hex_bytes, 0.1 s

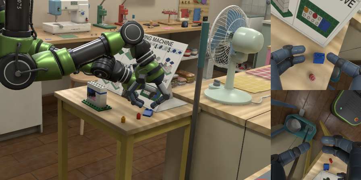R 61 416 1082, -1 100 0, -97 -1 24, 22, tips 0 -20 130, 12 19 130, -12 19 130. L 61 480 1342, 41 73 55, 89 -20 -40, 42, tips 0 30 129, 12 -29 130, -12 -29 131. Base. Camera 1323, 2 32 95, 100 -6 0

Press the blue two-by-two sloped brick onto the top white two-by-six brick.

800800800800800800D3B8008008008008008008008008007DB8348438867CC856AA5800800800800800800800800800800800800
